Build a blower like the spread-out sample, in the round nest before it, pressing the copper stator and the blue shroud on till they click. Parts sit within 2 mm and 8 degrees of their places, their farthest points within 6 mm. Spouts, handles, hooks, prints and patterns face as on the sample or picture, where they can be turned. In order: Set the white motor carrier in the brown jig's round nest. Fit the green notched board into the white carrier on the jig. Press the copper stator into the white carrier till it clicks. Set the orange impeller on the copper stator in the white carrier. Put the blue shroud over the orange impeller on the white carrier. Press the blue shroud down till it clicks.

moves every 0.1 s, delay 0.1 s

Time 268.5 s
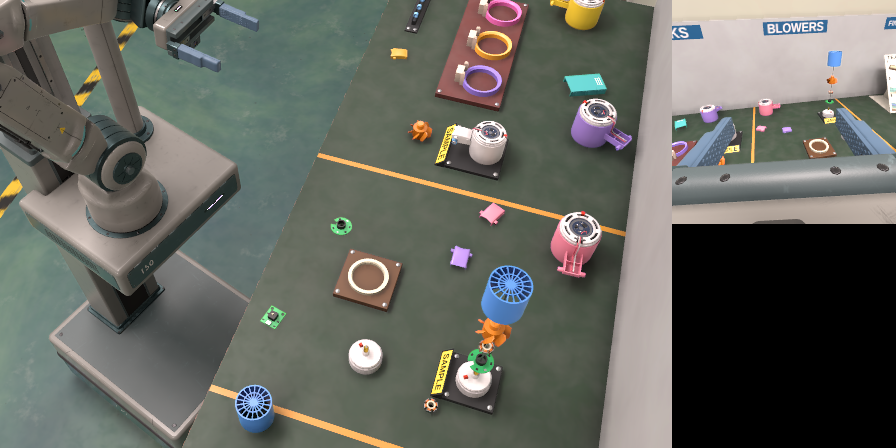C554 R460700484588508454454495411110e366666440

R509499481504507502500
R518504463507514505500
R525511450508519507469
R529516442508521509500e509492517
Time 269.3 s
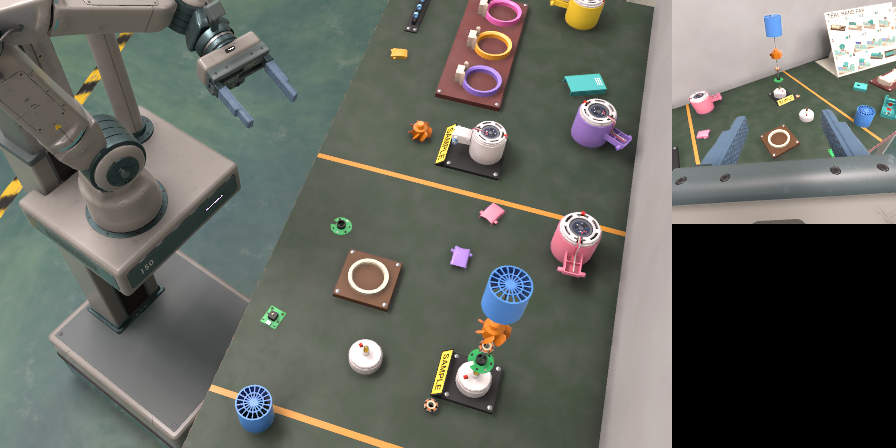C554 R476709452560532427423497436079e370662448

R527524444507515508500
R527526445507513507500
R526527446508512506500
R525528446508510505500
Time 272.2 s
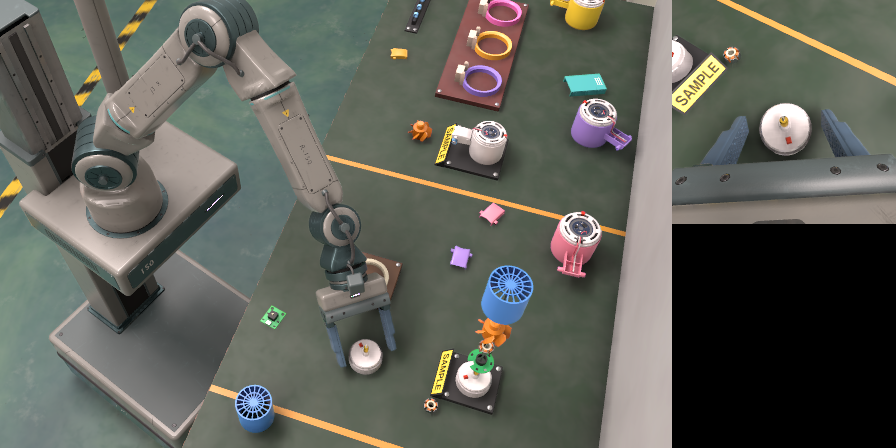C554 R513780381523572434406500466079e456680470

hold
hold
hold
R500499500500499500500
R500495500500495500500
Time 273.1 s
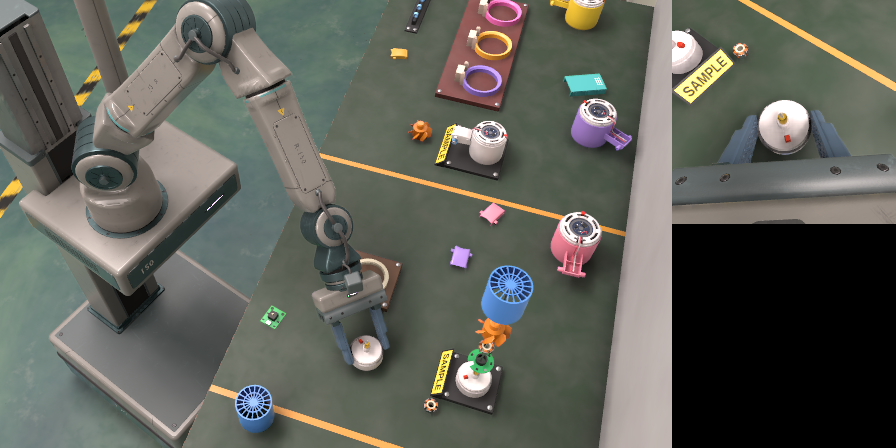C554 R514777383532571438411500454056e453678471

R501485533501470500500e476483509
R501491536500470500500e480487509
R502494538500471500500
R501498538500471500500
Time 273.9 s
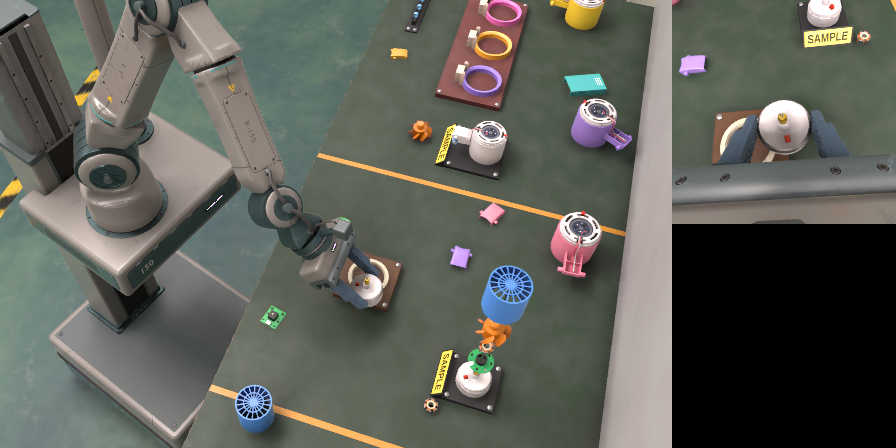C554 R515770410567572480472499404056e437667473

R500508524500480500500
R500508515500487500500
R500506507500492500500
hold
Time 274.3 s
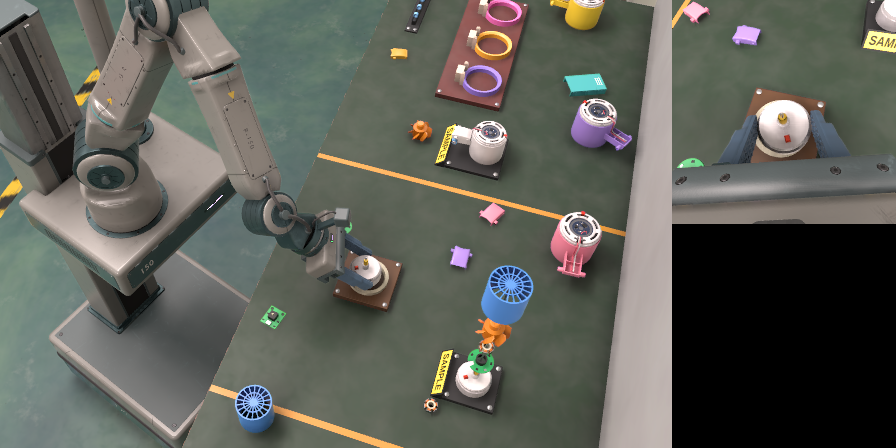C554 R515773420570572500500500400056e438668471

hold
hold
hold
R502500501
R504501502
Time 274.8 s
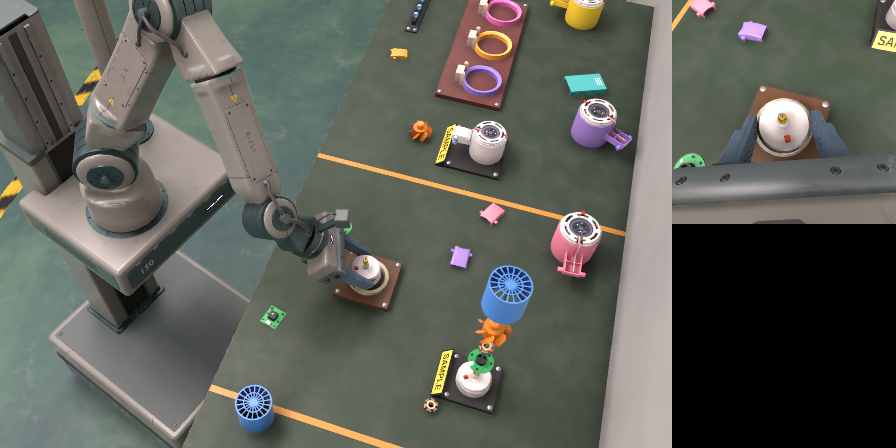C554 R515773421570572502503500400056e439668470

R505502503
R504503501
R502504500e507504503
R500504499
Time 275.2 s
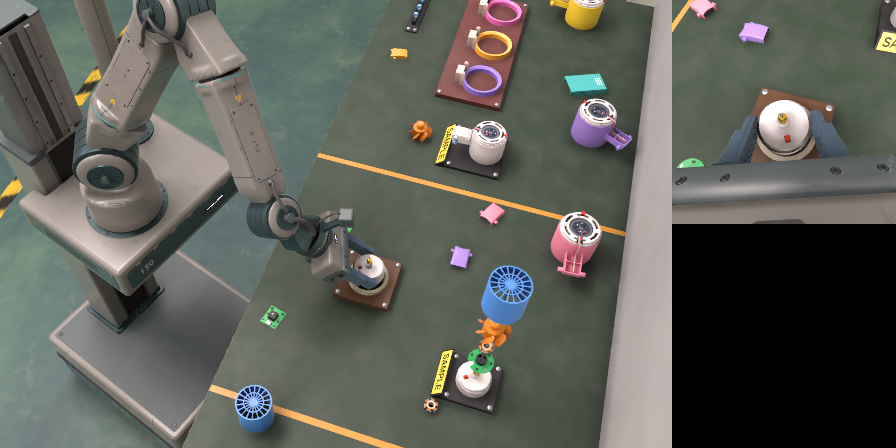C554 R516774422570572502503500400056e440669471

R500505500
R500505500
R500506500
R500505500
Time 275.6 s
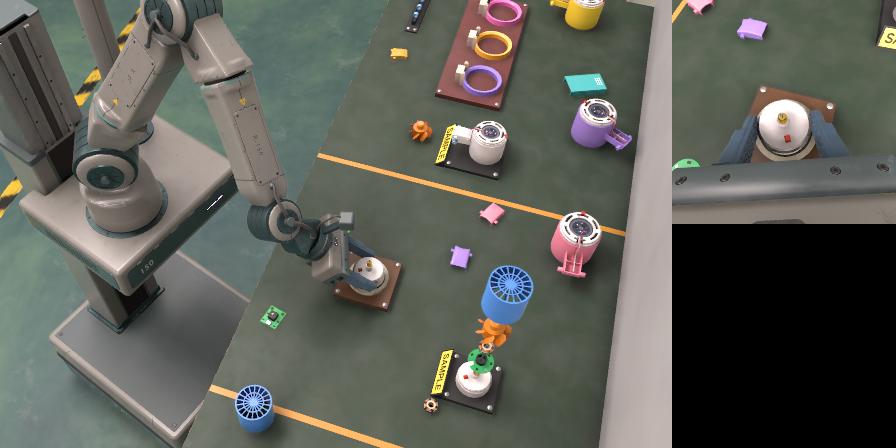C554 R517776421570572502503500400056e443670472

R499505500
hold
hold
R500500500500500500500
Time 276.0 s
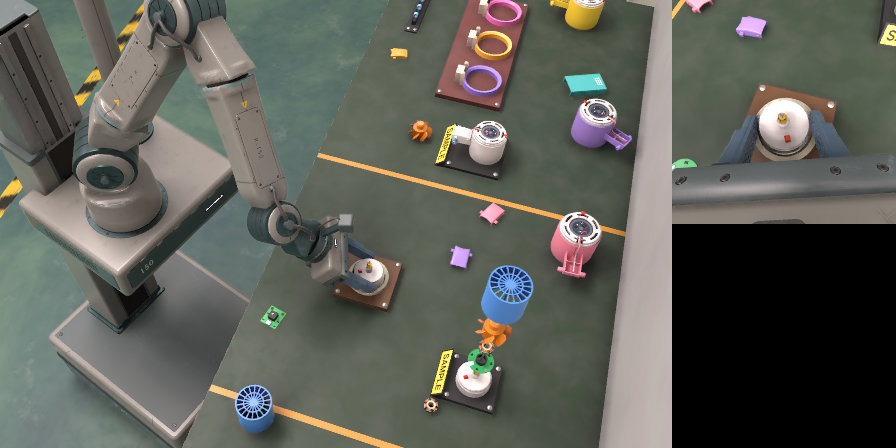C554 R516777421570571502503500400056e444671471

hold
hold
hold
R500500500500500500524
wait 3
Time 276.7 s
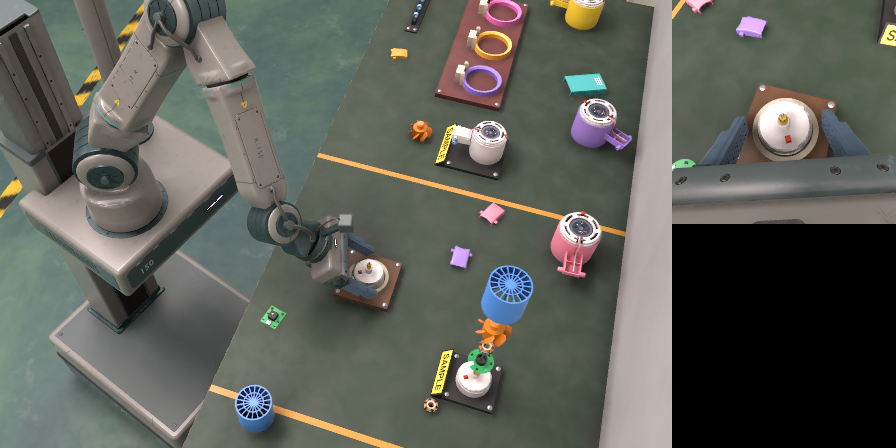C554 R516777421570571502503500400080e444671471

hold
R500494500500499501500
R499488501500498501500
R494483516500497501500
R487484535500495501469
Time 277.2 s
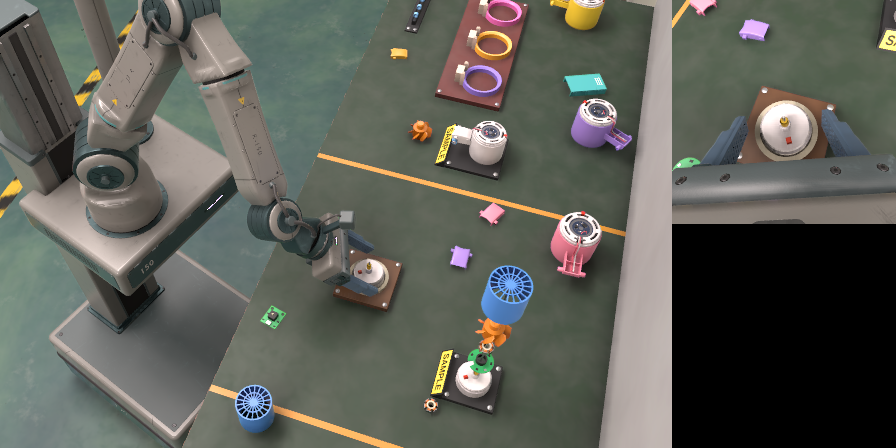C554 R516774422569572503505500400080e442670471

R481490550500494502500
R479499553500494502500
R481511555500494503500
R485512546500495502500
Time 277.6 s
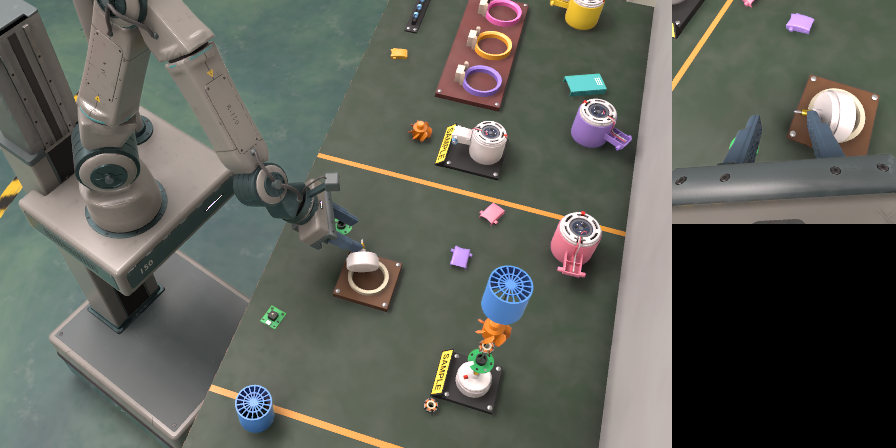C554 R509772441568573508512500401049e427663473

R487511531500496501500
R492511518501497501500
R498508508
hold
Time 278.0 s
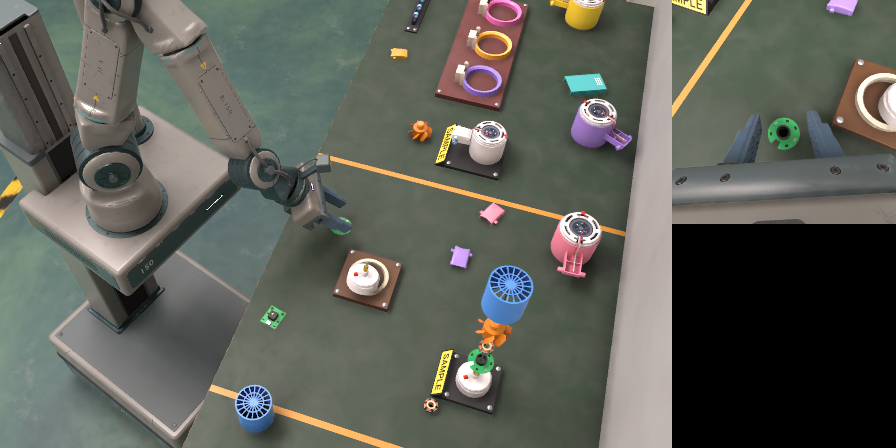C554 R504776452566574512517500402049e422661475

hold
hold
hold
R500505500e508503506
R499510500
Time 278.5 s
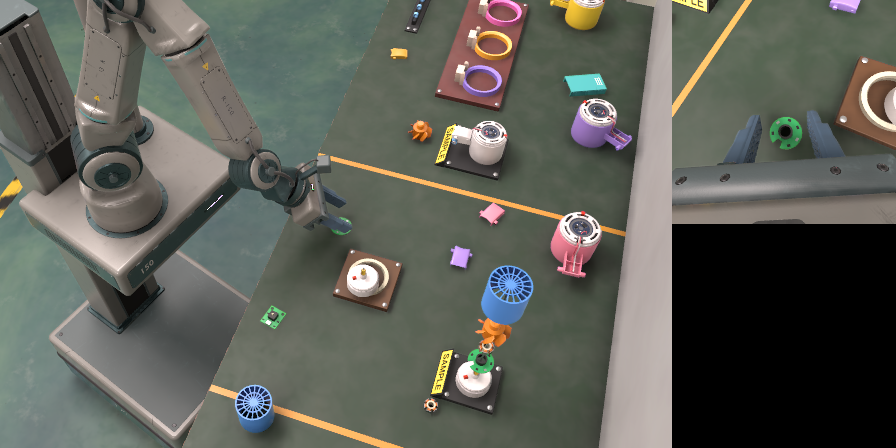C554 R504776452566574512517500402049e423662475

R500513500
R500512500
R500508500
R500505500500500500463
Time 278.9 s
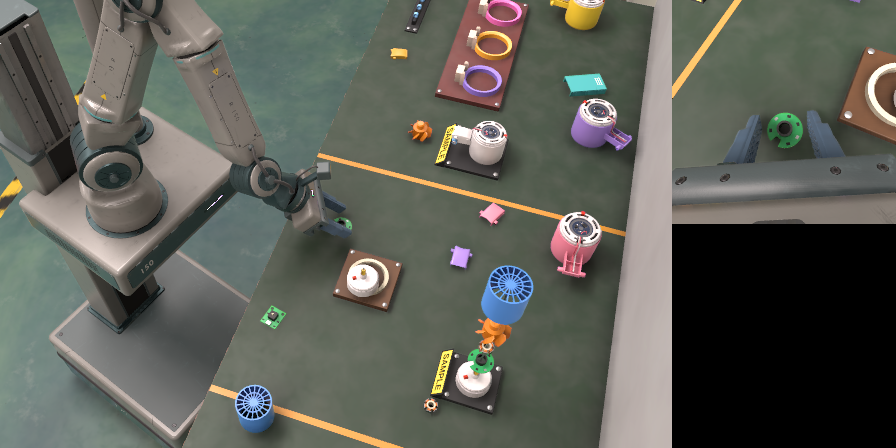C554 R504781452566575512517500402049e429664478

R500501500
hold
hold
R500499500500499500500
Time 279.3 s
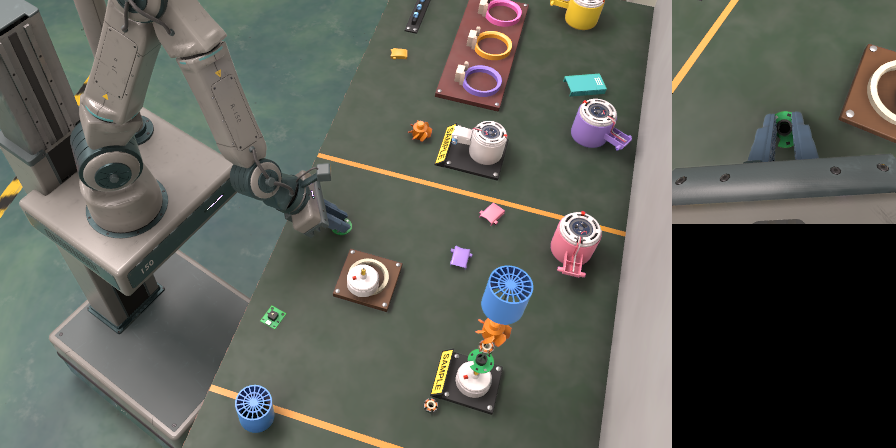C554 R504782452566575512517500402016e430665479

R500492500500496500495
R500482499500491500500
R503468492500485499500
R506459484500479500500
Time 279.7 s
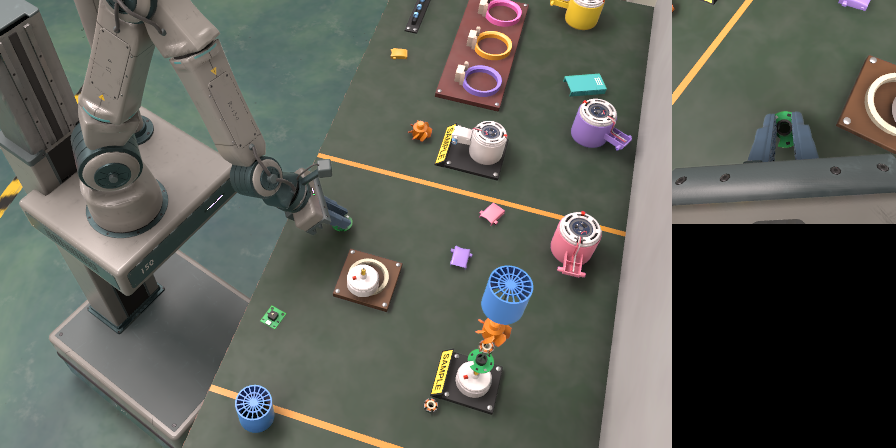C554 R504777452564575517525500403016e428663477

R511461471500476500500
R513469462499475501500
R516482454500474501500
R517490452500475501500e558529478
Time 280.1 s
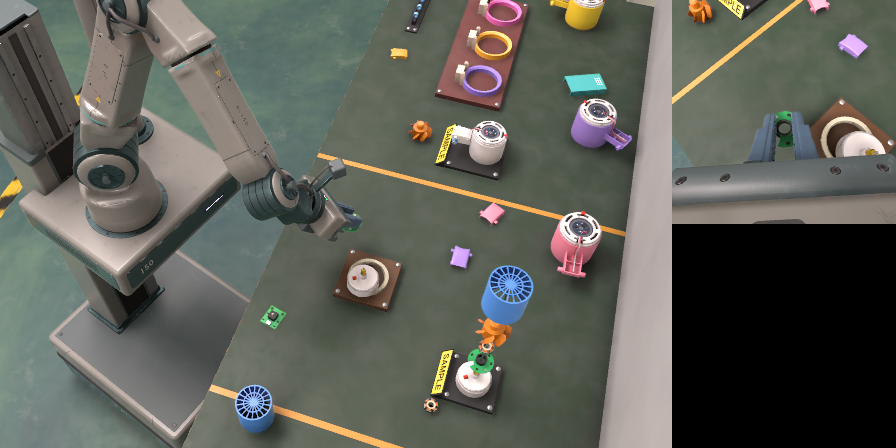C554 R510762440556575537555500417016e428663470

R515500457500478500500e554532474
R512505466500482499500
R507507479501488499500
R504506489501493500500
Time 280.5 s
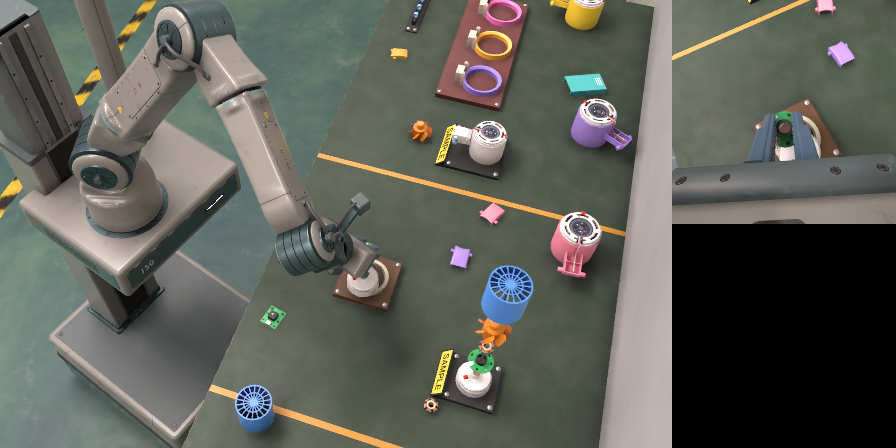C554 R515762426544575550575500434016e448675461

R502504497500497500500
hold
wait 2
R502502500
R503503500
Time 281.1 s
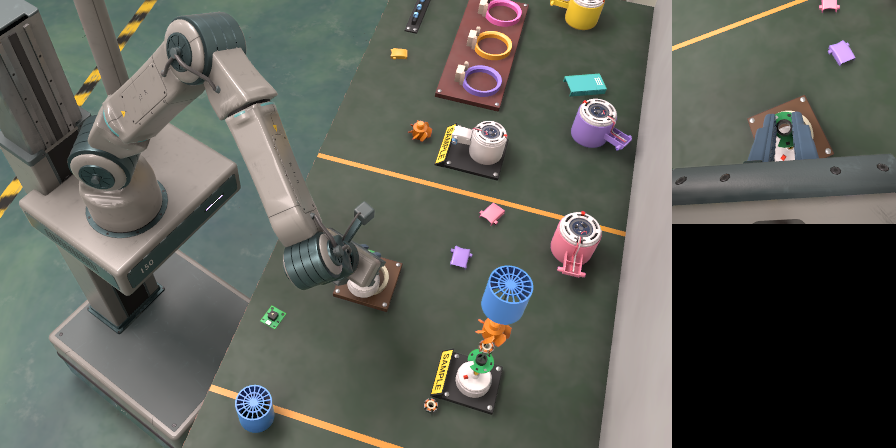C554 R516763423540574553580500439016e452678458

R503505500
R502507501
R501508501
R501509501
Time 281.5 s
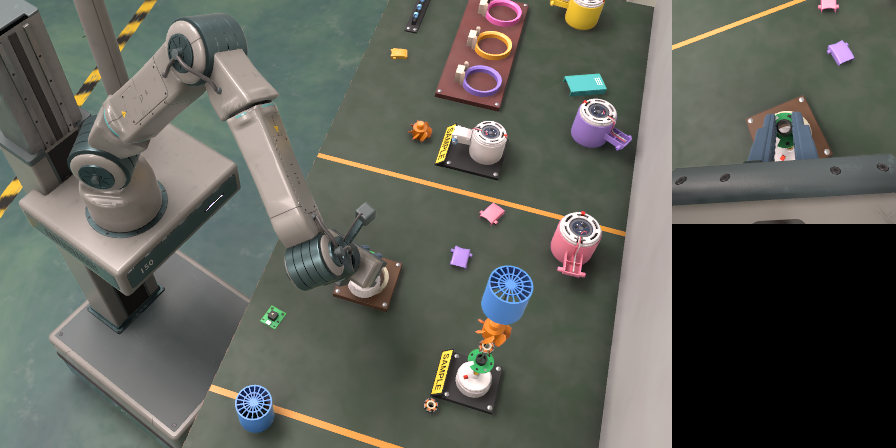C554 R516764423540574553580500439016e453678458

R501510500
R500510500
R500510500
R500510500
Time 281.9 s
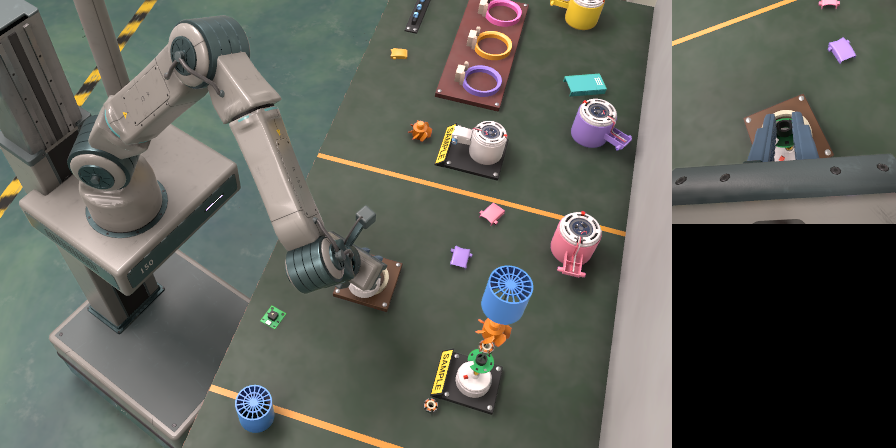C554 R517766423540574553580500440017e454679457

R500510500
R500509500
R500506501
R499507500
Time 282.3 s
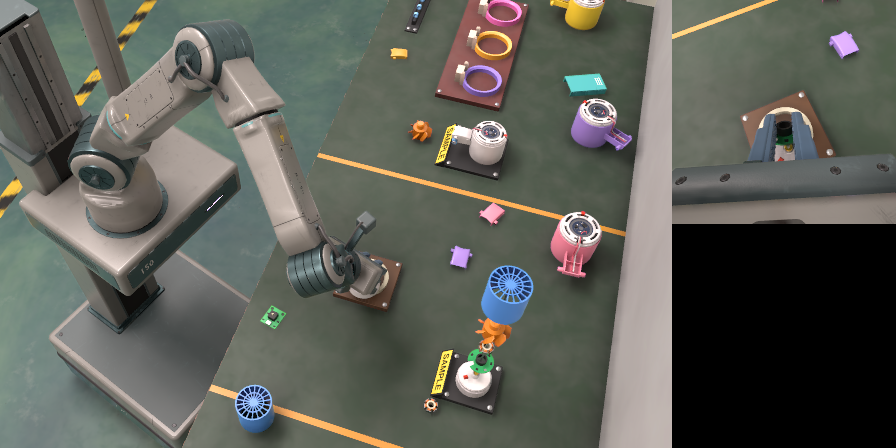C554 R517769423540574553580500439016e455680457

R500507500
R500506500
R500506501
R500506500
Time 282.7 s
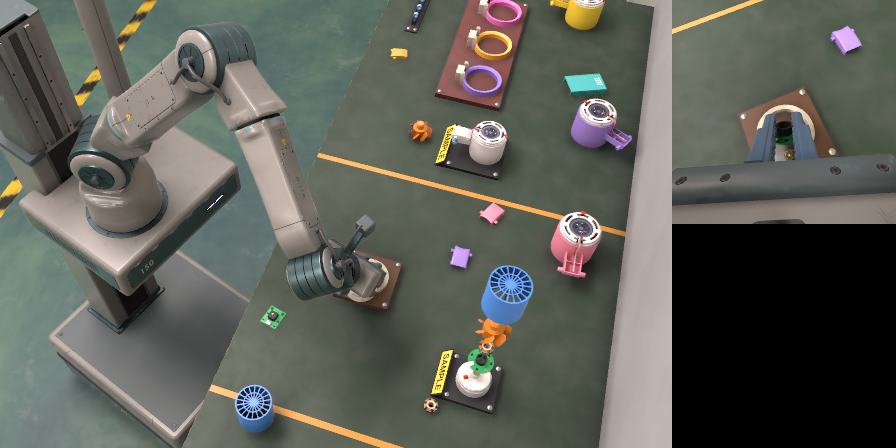C554 R517772423540574553579500439016e456681456

R500504500
hold
hold
hold
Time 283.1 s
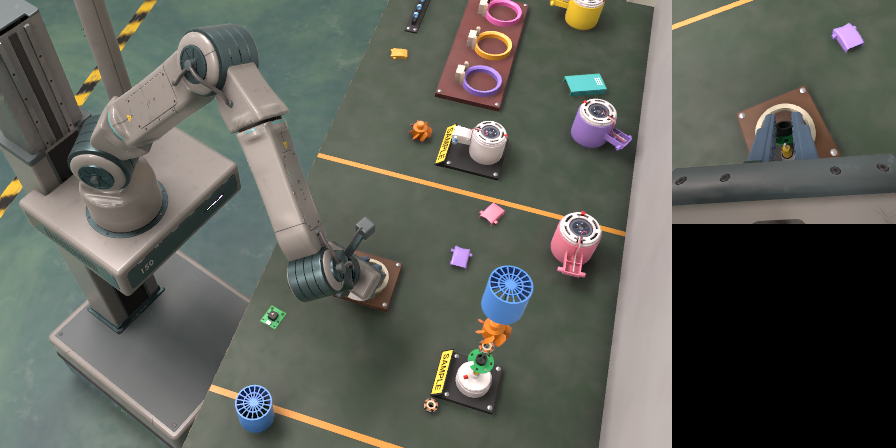C554 R517773423541574553579500439016e456682456

R502495502
R504489506
R507480516501502499500
R508477526502504498500e485485519
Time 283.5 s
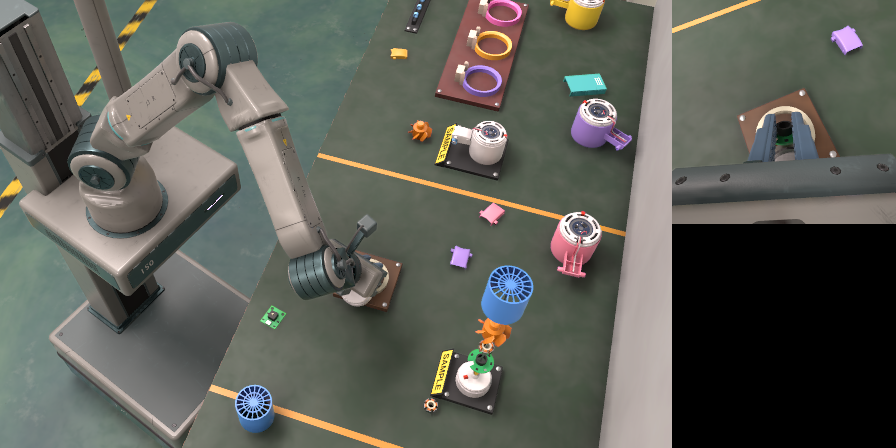C554 R517772424540575553579500439016e455681457

R505482536503505497500
R499493541503506497500
R495502542504506497500
R492509540504505497500
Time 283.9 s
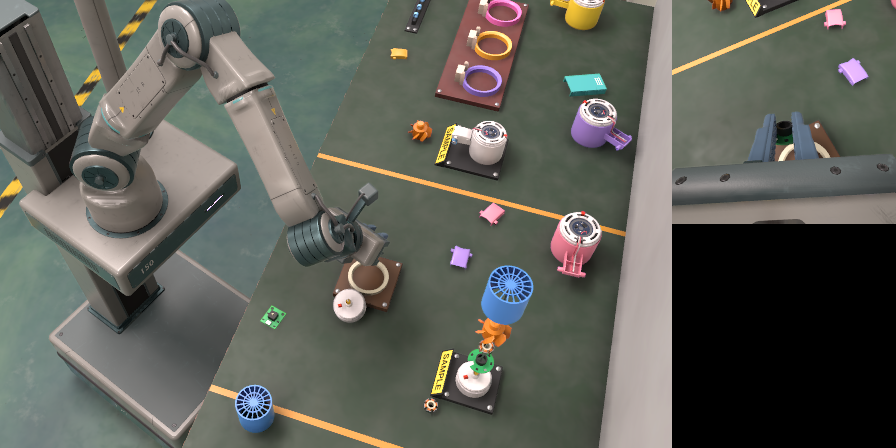C554 R519765437546571553575500434016e448674464

R492517537503505497500
R492523533503505497500
R494524523503505497500
R496523514502504498500e511506504
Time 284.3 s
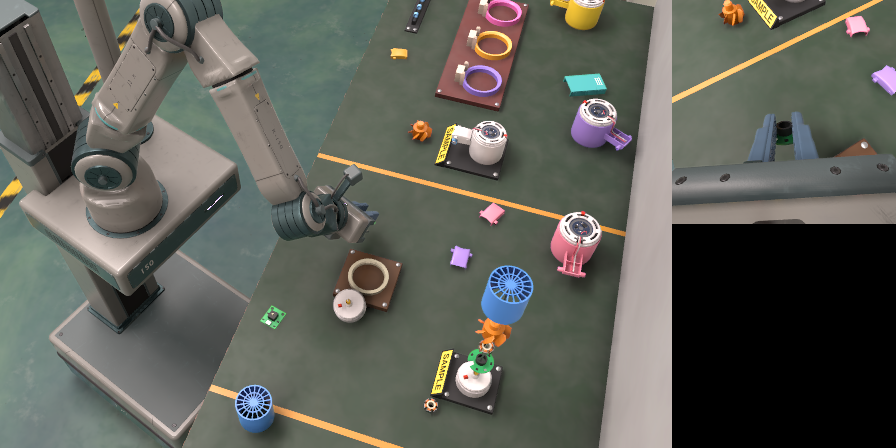C554 R516771452553567552570500429016e443671469

R498517506501503499500
R499511503
R499507499
R498507497
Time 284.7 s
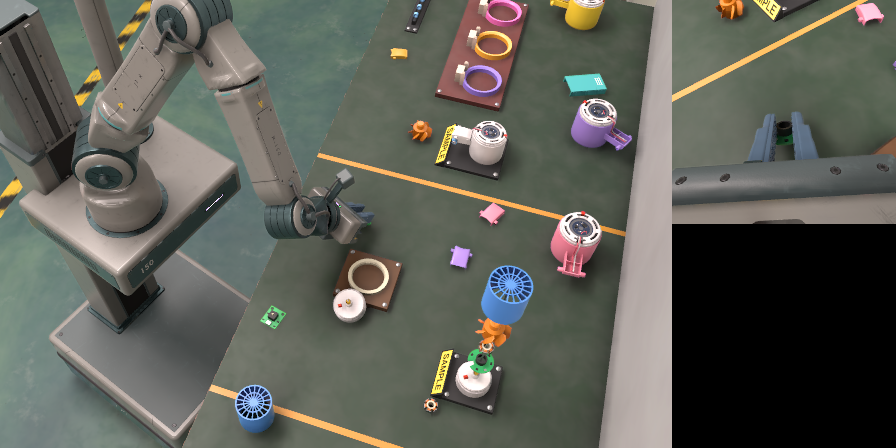C554 R515778456557565551567500426016e446673470

R497506497
R497507497500500500500
R496509497
R497509497
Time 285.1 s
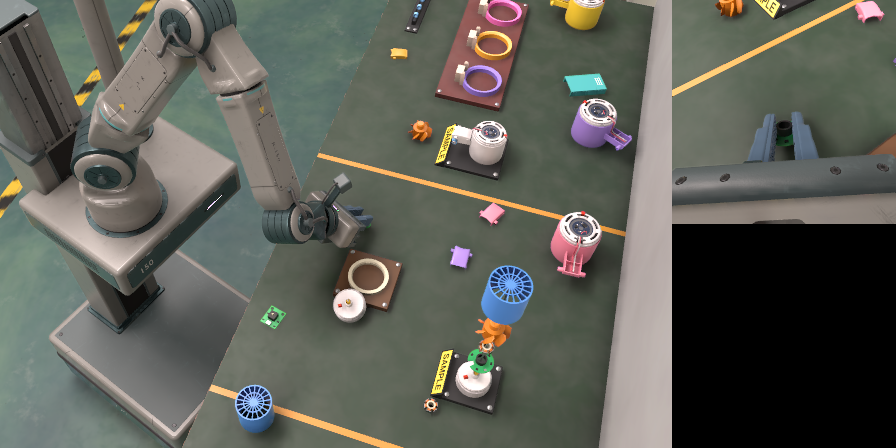C554 R514780455558563552567500426016e448674469

hold
R498507499
R499507499
hold
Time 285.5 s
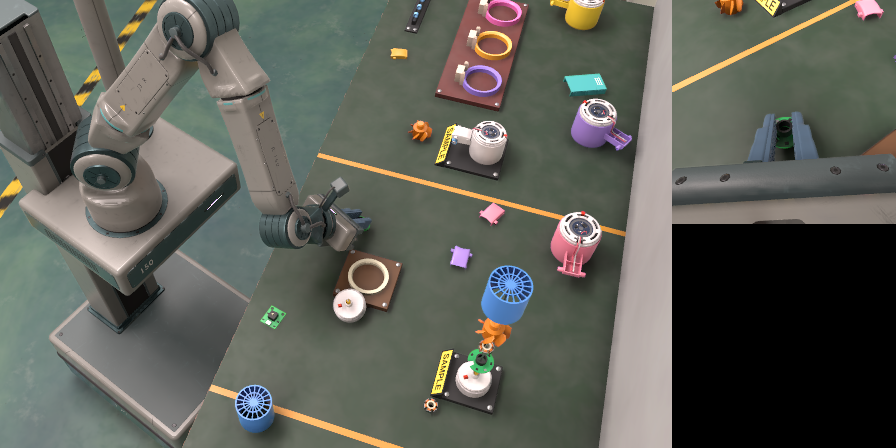C554 R513781454558562552567500426016e449674468

hold
hold
R499504499
R499502499498500502521
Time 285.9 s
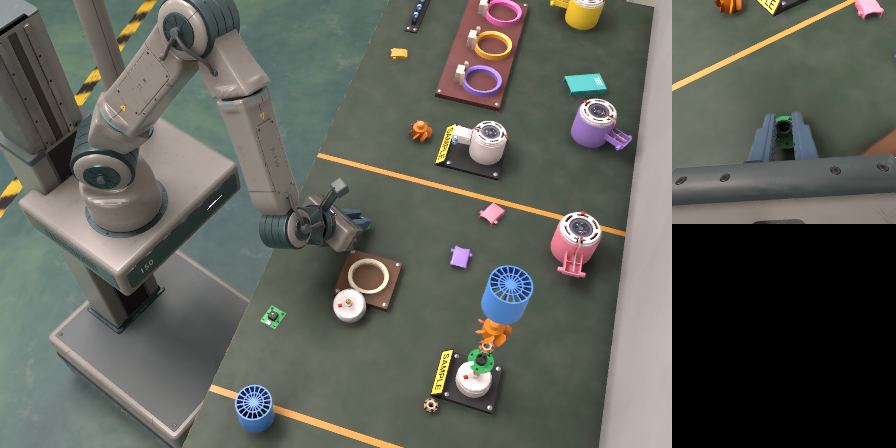C554 R513781454558562552567500426016e449674468

hold
R500500500
hold
R500498500
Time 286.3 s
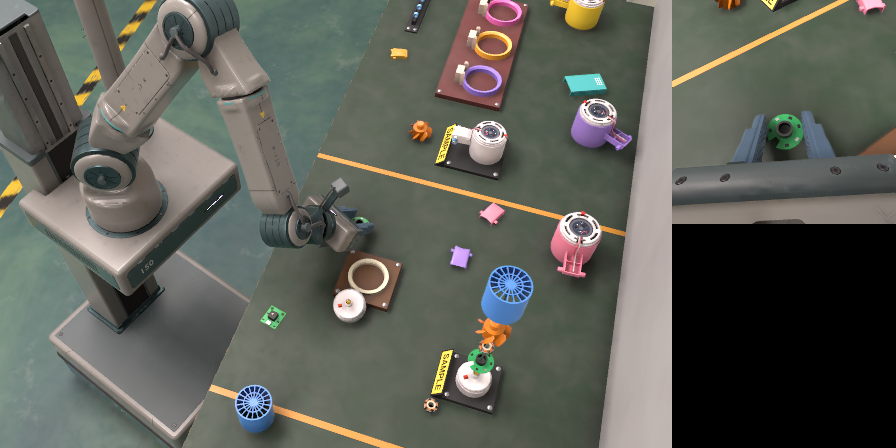C554 R513781454557564551567500426037e449674468

R500491500500498500500
R500482498500496500540
R498469489501492500540
R496461478501488500530
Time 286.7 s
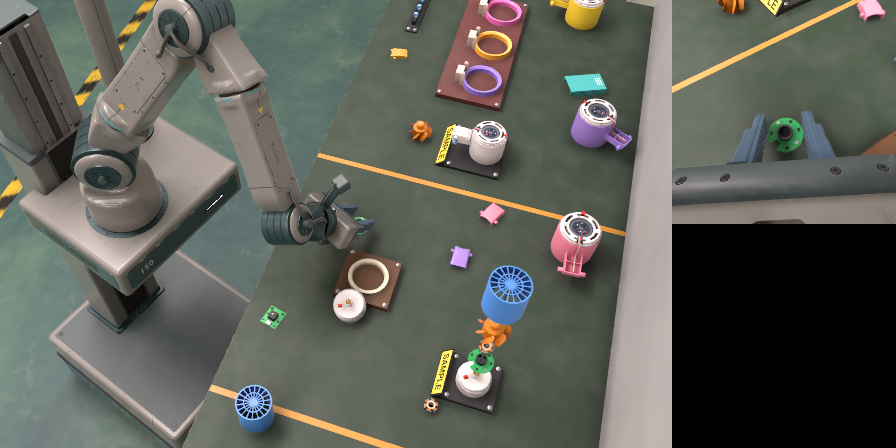C554 R513778454556564552569500427049e447673468

R494465463501486499500e501502483
R492476452501486499500e514512477
R492487445501487500500
R492492443501487500500
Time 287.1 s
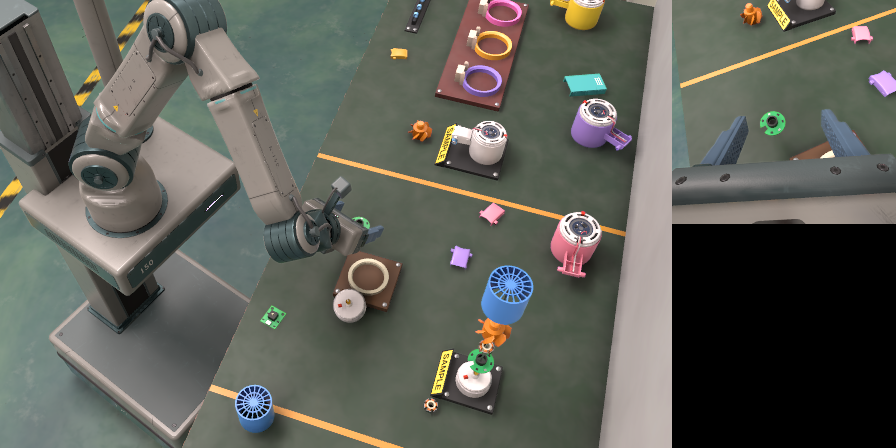C554 R511765441546563562580500440079e446673462

R492496443501486500500
R492499444501486500500
R492502448501487499500
R493504455501489499500
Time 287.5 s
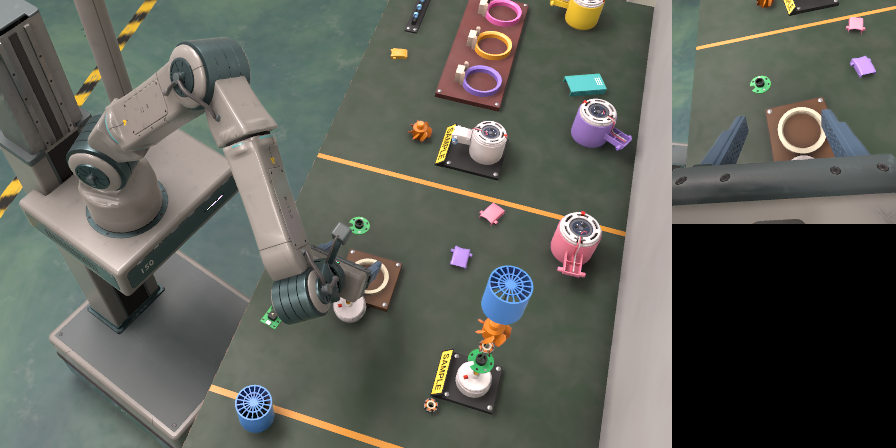C554 R508762418534563570590500457079e455683446

R495506468501492500500e504521468
R497506480500495500500e500513478
R498503491
hold
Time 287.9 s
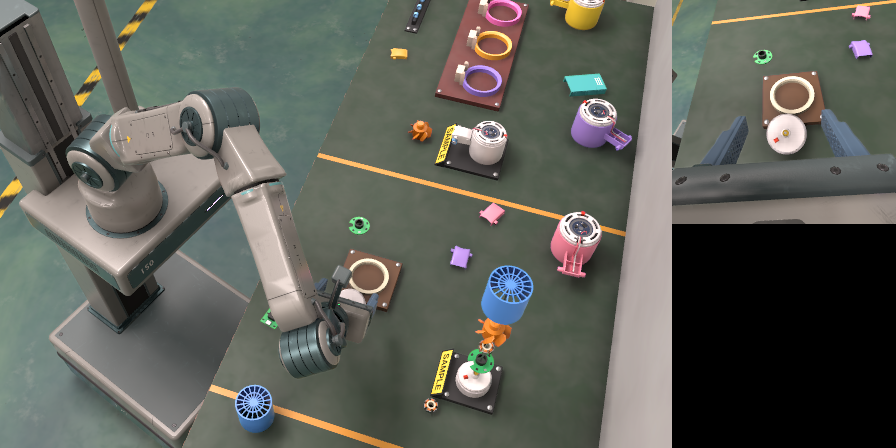C554 R506764405525561575595501468079e457692433

hold
hold
hold
R501505501
R501510503e498500496
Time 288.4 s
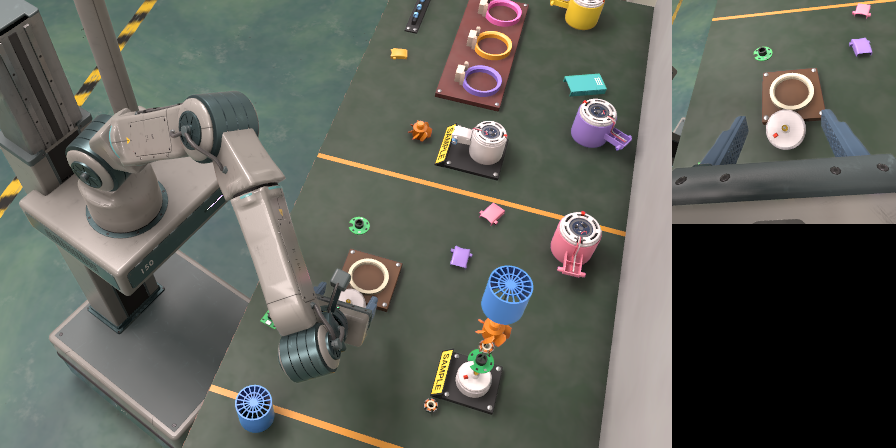C554 R506765403525562575595500468079e457693432

R502516505e496500494
R502518506
R502521508
R502522508
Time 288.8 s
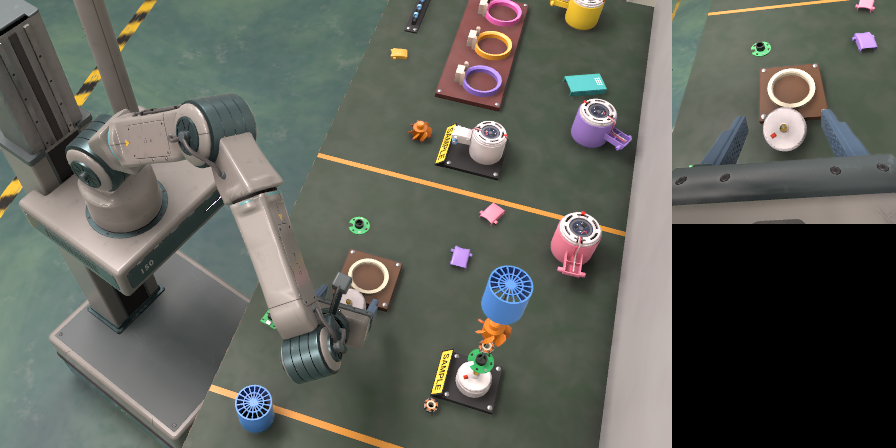C554 R507769405525562575595500468079e457693431

R501518506
R501513504
R501507503
R501504501
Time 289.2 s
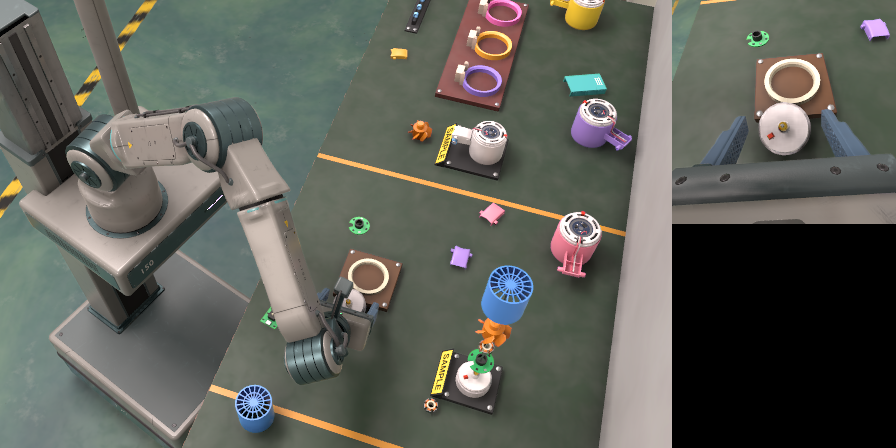C554 R507777408525562575595500468079e459695431

R500501500
hold
R500499500500500500473
hold
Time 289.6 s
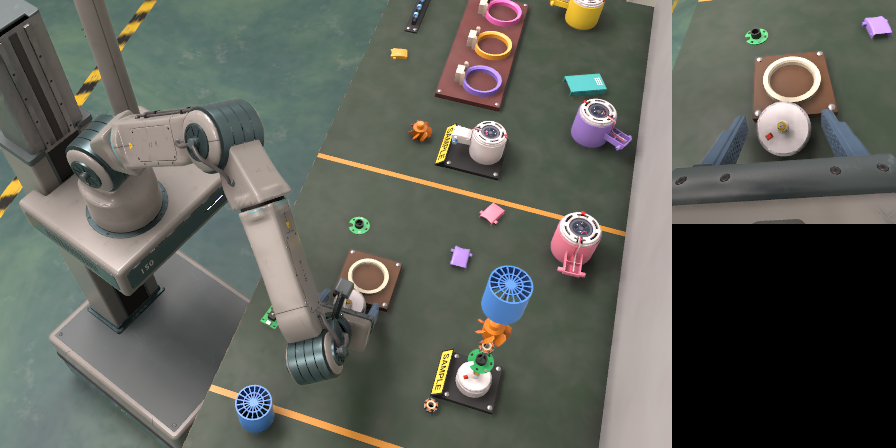C554 R508778408525562575595500468079e459695431

R500500500
hold
R500499500
R500494500500500500496
R500488501499500500500
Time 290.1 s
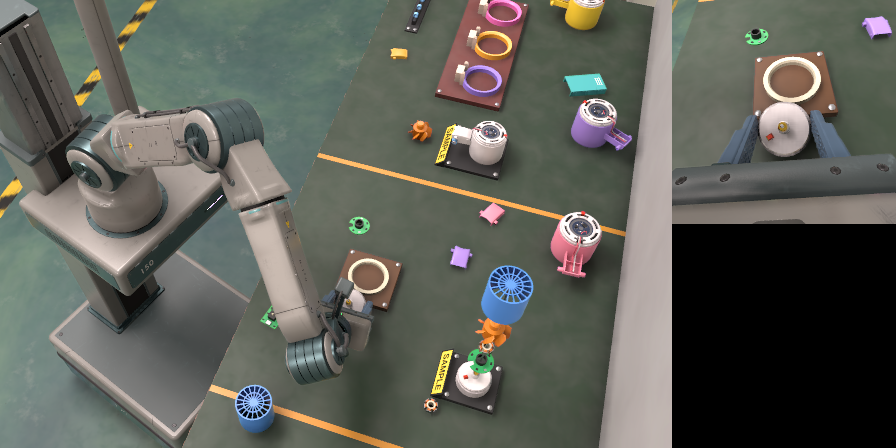C554 R508778408525562575595500468056e459695431

R504483508494500502500
R509483516488499504500
R514488525484499505500
R516496529484499505500
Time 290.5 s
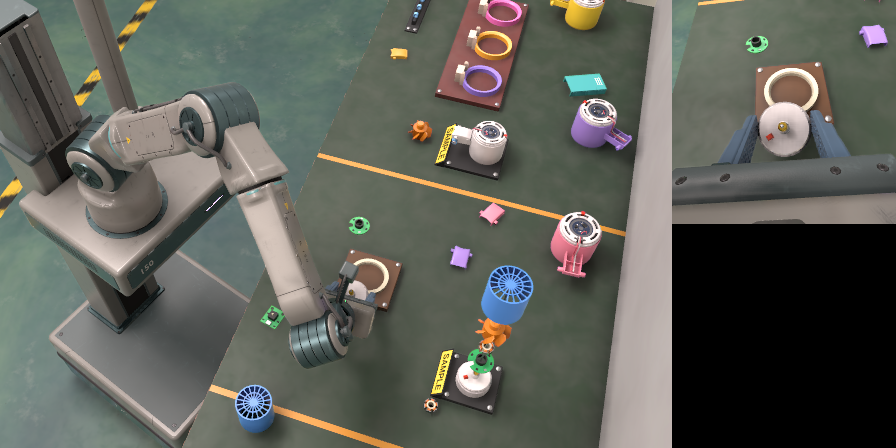C554 R509773411523568570595500469056e457690437

R516502527487499505500
R513504522490499504500
R508505514494500502500
R504503508
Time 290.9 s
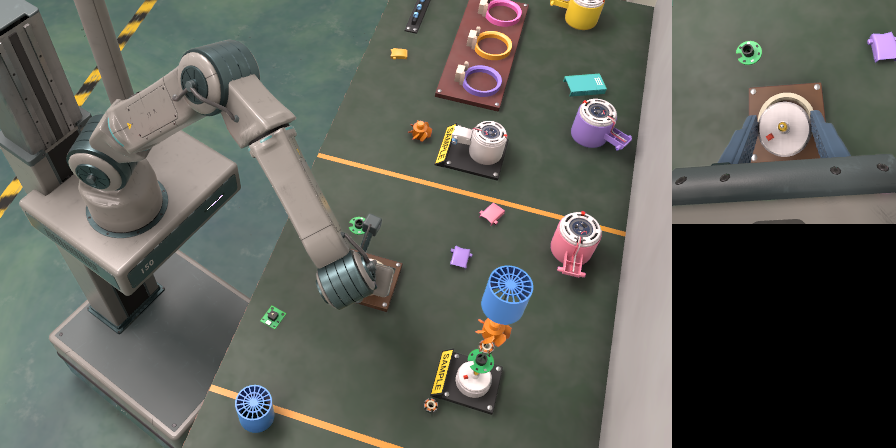C554 R515772421518580557595500470056e457684450

R502502503
hold
hold
hold
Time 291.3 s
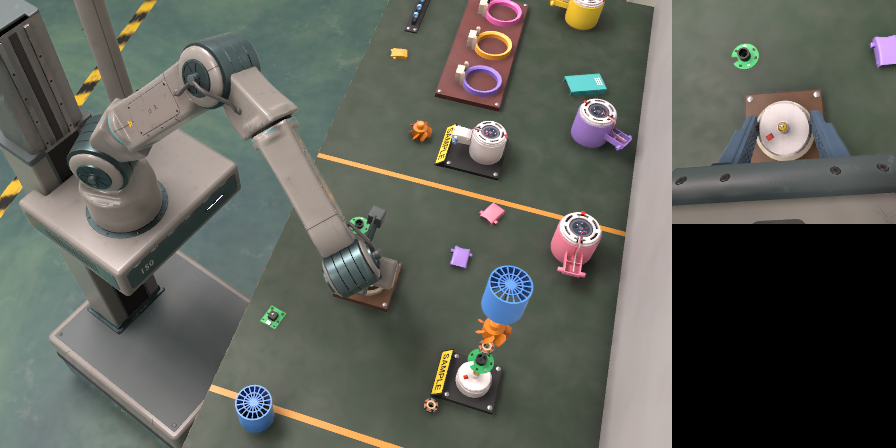C554 R516773424517582554595500470056e457684452

hold
R499501500
R499502500
R500503500
R500504500
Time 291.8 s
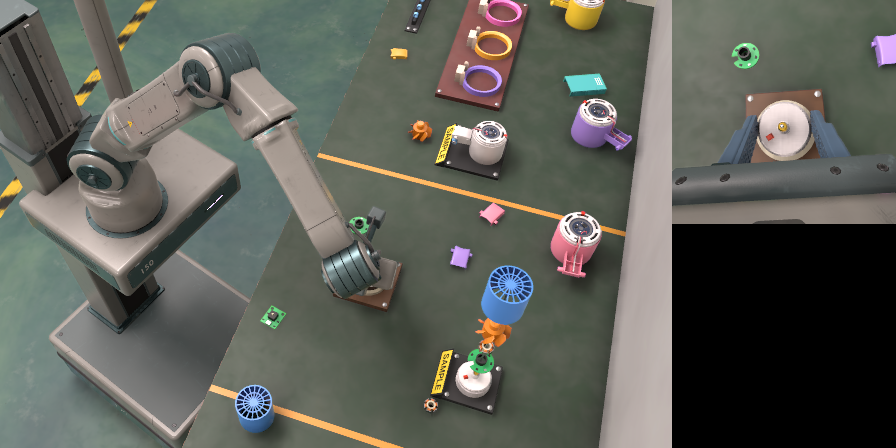C554 R516774424517582554595500470056e457684452

R500505500
R500505499e504503501
R500505499e505504501
R500505500
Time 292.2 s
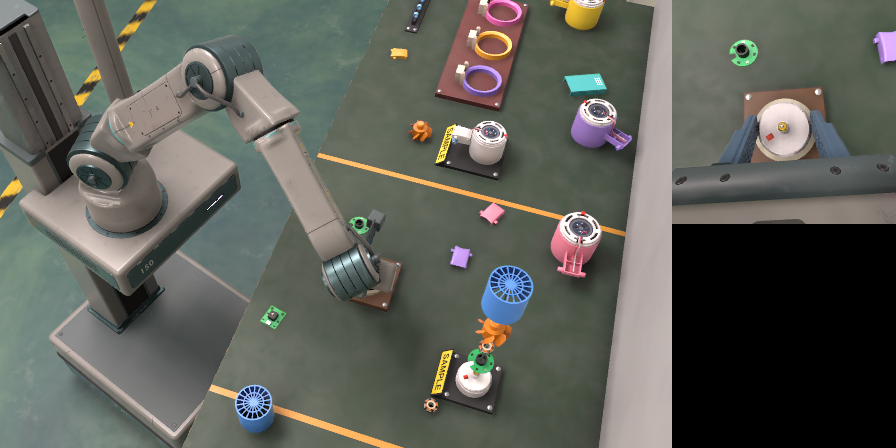C554 R516776423517582554595500470056e458684452

R500505500
R500505500
hold
hold
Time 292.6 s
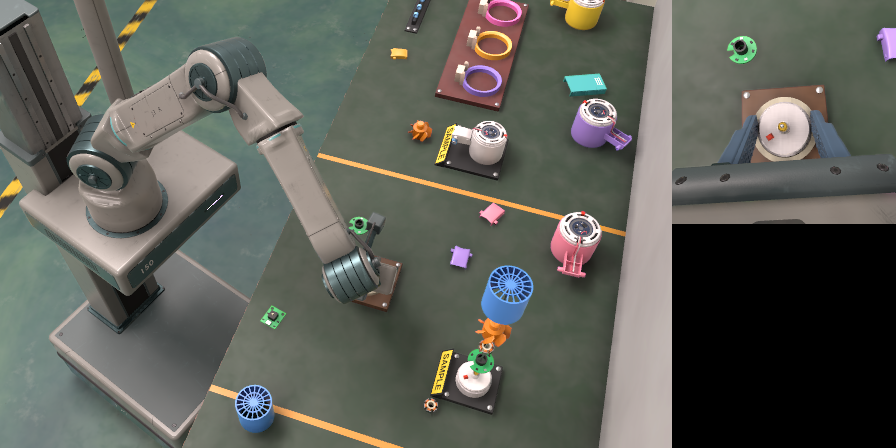C554 R516778424517582554595500470056e459685452

R500501500500500500524
hold
hold
hold
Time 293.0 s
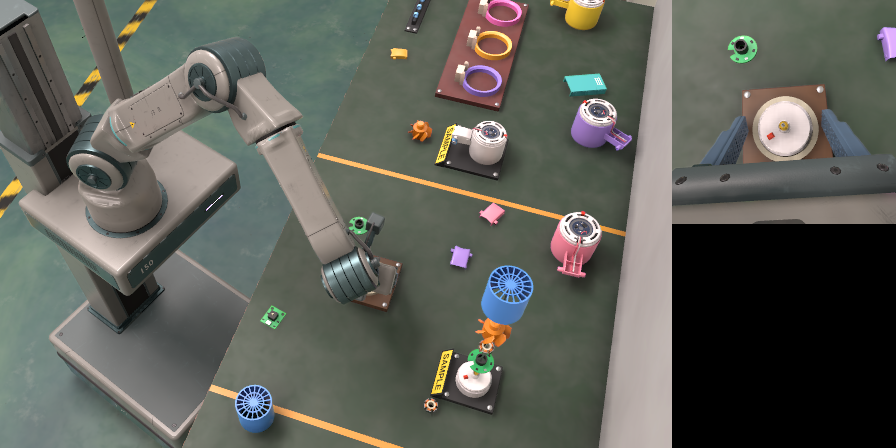C554 R516778423517582554595500470080e459685452

R500499500500501500500
R500491500501504500500
R500481500501509499500
R500465503502516498500
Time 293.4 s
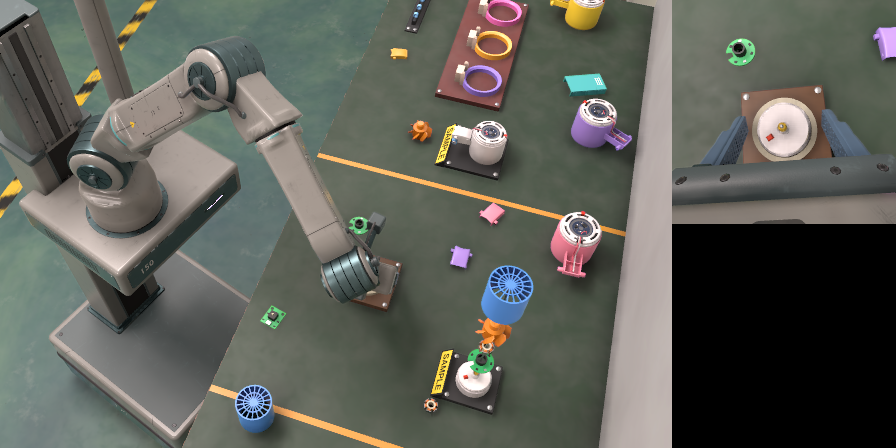C554 R516776424519582554594500466080e459685452

R500457509503523498469
R499469527504526498500
R497491544504527497500
R497510554504527497500
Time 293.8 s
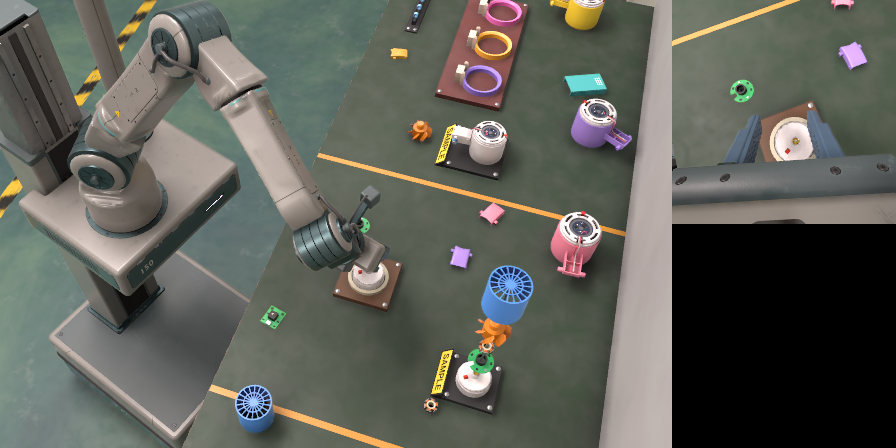C554 R516763430537579549579500439049e447674458

R497517552503527497500
R497523545502524497500e476487522
R497525536502521497500
R497522522501516498500
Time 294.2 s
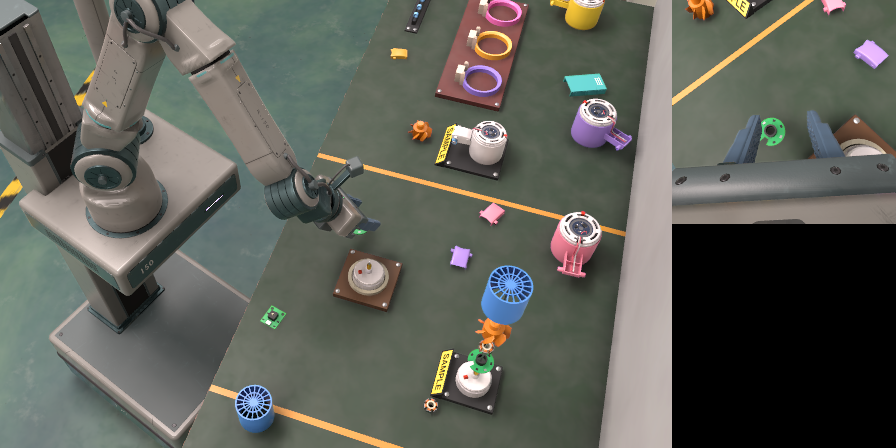C554 R515769448554575537556500417049e433665469

R498516510501510499500
R499509503500505499500
hold
hold
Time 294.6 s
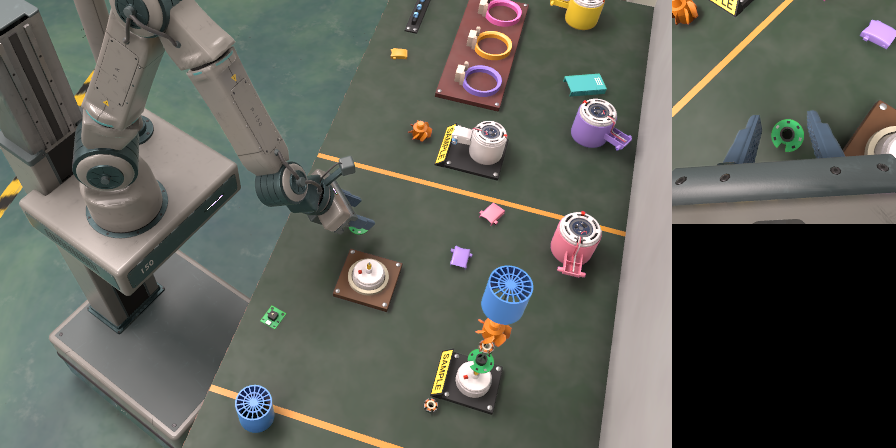C554 R514776454561574528541500409049e433665471

hold
R500501498500502500500
R499503497500505500500
R498507497500508500500
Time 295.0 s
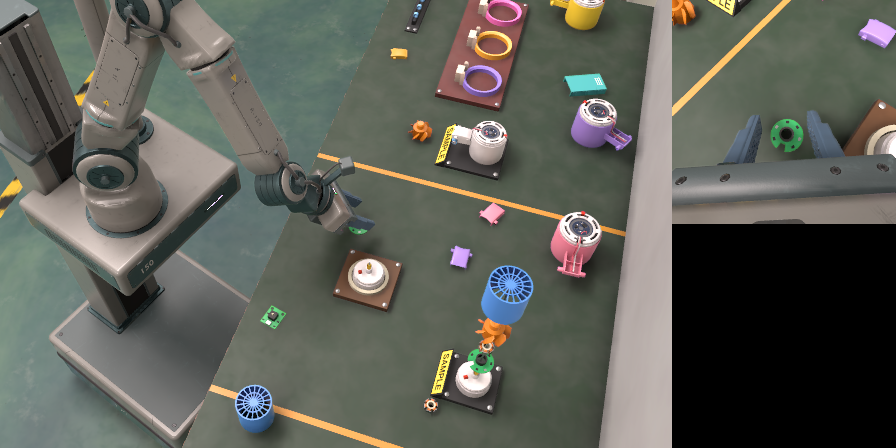C554 R514777454562574527540500409049e433665471

R498510498500509500500
R499511499500506500500
R500509499500503500500
R500505499
